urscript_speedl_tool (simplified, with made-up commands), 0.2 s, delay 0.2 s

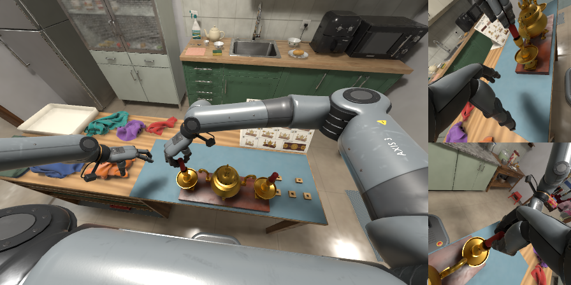R -130 487 276, 0 100 -2, -92 -1 -39, 14, tips 17 30 124, 25 61 124, 6 60 124, -14 43 56. L -333 553 292, 0 100 1, -79 0 -61, 96, tips 16 13 122, 29 -106 123, 6 -106 125, -13 -40 66. Base. Camera 767, 0 80 60, 100 0 0

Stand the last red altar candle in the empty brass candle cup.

right: speedl(in_tool([-0.002, -0.001, 0.018, 0.05, -0.02, 0.00]), a=5)
right: rq_move(255)
right: set_thumb([0.000, 0.000, 0.000])
right: set_index([0.000, 0.000, 0.000])
right: set_middle([0.000, 0.000, 0.000])
right: set_ring([0.000, 0.000, 0.000])
left: speedl(in_tool([0.000, 0.000, 0.000, 0.00, 0.00, 0.00]), a=5)
left: rq_move(0)
left: set_thumb([0.000, 0.000, 0.000])
left: set_index([0.000, 0.000, 0.000])
left: set_middle([0.000, 0.000, 0.000])
left: set_ring([0.000, 0.000, 0.000])
set_base([0.000, 0.000, 0.00])
